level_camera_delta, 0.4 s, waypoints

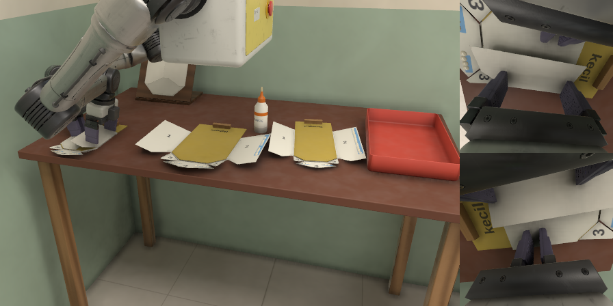R -479 497 1208, 19 98 -6, -27 -1 -96, 14. L -396 488 1174, -19 98 4, 26 1 96, 94. Base. Camera 516, 0 43 90, 100 0 0

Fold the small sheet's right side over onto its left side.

R503505498500500499499 L500514500501500501460 B500500500
